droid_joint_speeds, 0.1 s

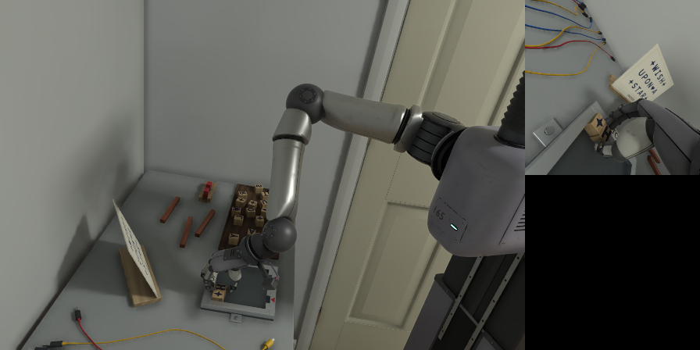R joints 98 34 41 107 37 64 -63, 498 -158 829, 1 -13 -99, 94 -33 5, 28, tips 13 18 105, 20 58 105, 6 58 106, -8 36 47. Torso joints 821. Base. Camera 681 500 1495, -30 -82 -48, -95 27 14

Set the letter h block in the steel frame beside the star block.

[0.15, 0.06, 0.00, 0.13, 0.09, 0.04, -0.07, 0.64, 0.000, 0.000, 0.000, 0.000, 0.000, 0.000, 0.000, 0.021, -0.004, 0.000, -0.004, 0.015, 0.000, 0.000, 0.000, 0.00]
